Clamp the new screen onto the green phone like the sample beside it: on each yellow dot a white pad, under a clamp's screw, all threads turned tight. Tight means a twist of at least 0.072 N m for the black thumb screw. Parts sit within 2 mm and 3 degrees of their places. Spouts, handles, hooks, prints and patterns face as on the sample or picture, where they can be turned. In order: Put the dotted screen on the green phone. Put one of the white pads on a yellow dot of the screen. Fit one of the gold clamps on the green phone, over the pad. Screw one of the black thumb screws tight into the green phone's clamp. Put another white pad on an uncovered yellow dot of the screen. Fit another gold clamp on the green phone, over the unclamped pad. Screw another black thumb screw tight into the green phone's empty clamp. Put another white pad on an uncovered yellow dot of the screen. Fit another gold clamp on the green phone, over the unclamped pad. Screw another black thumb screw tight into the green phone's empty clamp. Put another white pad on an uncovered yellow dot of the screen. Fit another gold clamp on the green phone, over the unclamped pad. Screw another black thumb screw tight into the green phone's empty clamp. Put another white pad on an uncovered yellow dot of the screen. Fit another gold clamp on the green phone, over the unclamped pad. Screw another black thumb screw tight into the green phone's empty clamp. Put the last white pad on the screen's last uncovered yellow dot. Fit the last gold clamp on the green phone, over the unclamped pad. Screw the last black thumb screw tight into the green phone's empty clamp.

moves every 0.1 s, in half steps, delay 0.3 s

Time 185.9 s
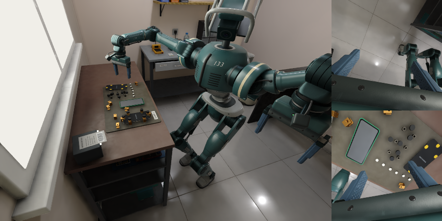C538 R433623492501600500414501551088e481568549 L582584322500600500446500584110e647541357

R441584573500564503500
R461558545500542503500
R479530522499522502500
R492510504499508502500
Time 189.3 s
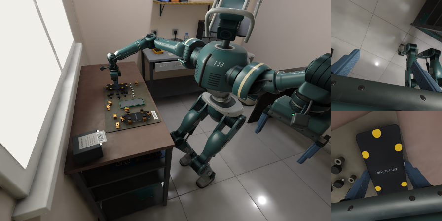C538 R414656517501600501480500598074e478578547 L582584322500600500446500584110e647541357

R580500411501494498500
R582500409500492497500
R582502409498492499500e486488479
R579502412498492499500
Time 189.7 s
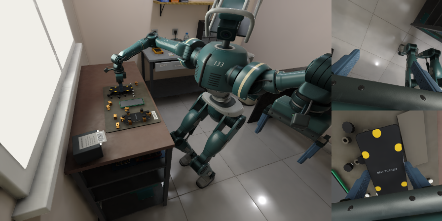C538 R427653501500600501475499597074e480577550 L582584322500600500446500584110e647541357

R570500420500492500500
R557500436
R536500459498498499500
R519500480498498499500
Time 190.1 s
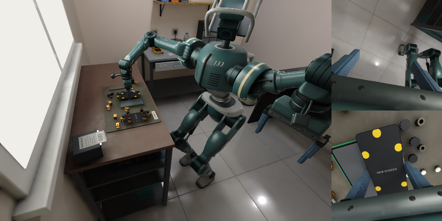C538 R444653482500600501470499595074e477575546 L582584322500600500446500584110e647541357

R506500492
hold
R500500500
hold
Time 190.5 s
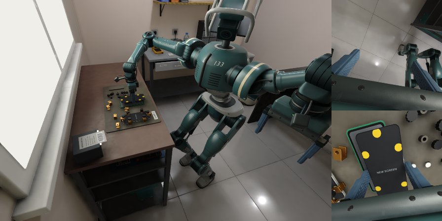C538 R451653474500600500468500595074e474574541 L582584322500600500446500584110e647541357

R500500500
R499502494
R497504487
R495506483
R495508481
R495510481
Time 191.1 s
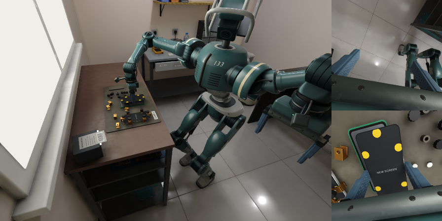C538 R451653473500600500468500595074e474574540 L582584322500600500446500584110e647541357

R497510485
R498508490
R498506496
R498506499
